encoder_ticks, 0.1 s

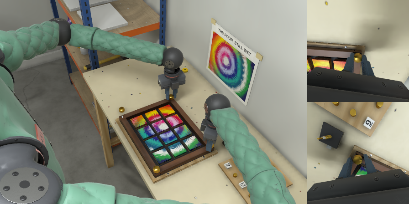R joints 70 32 -91 101 -110 82 124, 728 -45 47, 0 0 -100, -81 -59 0, 35. L joints 57 49 -72 102 67 -86 129, 748 262 50, 0 0 -100, 98 -21 0, 23. Torso joints 781. Base. Camera 144 -590 1029, 37 61 -70, 85 -52 -1
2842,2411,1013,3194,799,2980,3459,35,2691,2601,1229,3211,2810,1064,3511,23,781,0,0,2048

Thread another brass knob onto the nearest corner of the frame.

2866,2411,983,3194,815,2961,3142,35,2720,2605,1190,3208,2826,1084,3192,0,779,0,0,2048
